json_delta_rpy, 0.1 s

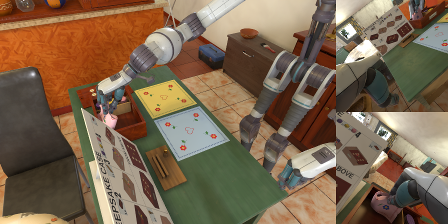R 875 -291 131, 29 -6 -96, 94 -19 29, 0, tips 22 48 155, 26 67 156, 9 56 78. L 551 323 104, 0 0 -100, -94 35 0, 33, tips 21 -21 153, 21 -95 154, 9 -54 93. Base. Camera 1061 368 695, -44 -60 -67, -81 59 0

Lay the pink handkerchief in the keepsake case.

{"right": {"position": {"x": -7.7, "y": 1.7, "z": -9.7}, "rotation": {"roll": -0.3, "pitch": -1.4, "yaw": 0.0}}}
